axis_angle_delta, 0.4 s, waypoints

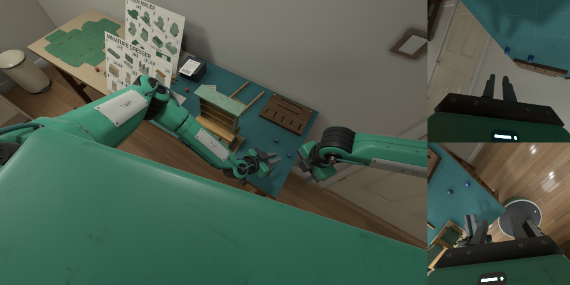R 425 -198 209, 1 0 -100, -77 -64 -1, 50. L 497 -120 115, 62 -69 -37, 69 70 -17, 18. Base. Camera 116 19 851, 44 15 -89, 32 -95 0

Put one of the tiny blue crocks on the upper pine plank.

right position: 0.0 0.0 0.0
left position: 4.8 -1.5 -8.1; rotation: 0.60 -0.38 -0.70 14.7
base: 0.0 0.0 0.0
